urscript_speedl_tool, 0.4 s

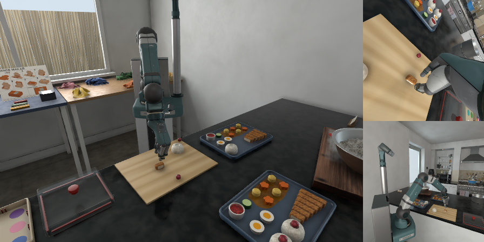R -94 447 669, -26 96 13, 47 24 -85, 13, tips 15 27 124, 15 67 126, 6 43 74. Base. Camera 523, -1 42 91, 100 1 0

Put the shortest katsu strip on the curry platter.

speedl(in_tool([0.018, 0.023, 0.095, 0.00, 0.00, 0.00]), a=5)
rq_move(216)
set_thumb([0.000, 0.000, 0.000])
set_index([0.000, 0.000, 0.000])
set_middle([0.000, 0.000, 0.000])
set_base([0.000, 0.000, 0.000])
